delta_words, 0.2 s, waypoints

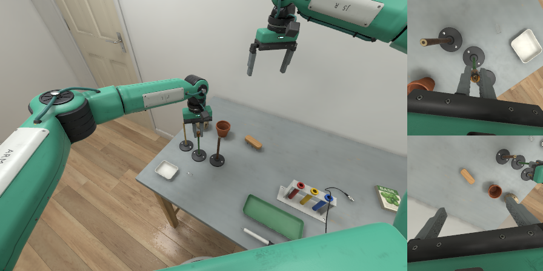R 214 257 548, 0 100 0, -99 0 -17, 110. L -23 511 490, 3 99 -15, -99 0 -17, 15. Camera 1468, 0 73 69, 100 0 0

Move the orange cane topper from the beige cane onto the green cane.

R right 0 tipaway 0 L down 1 tipaway 0 open 27
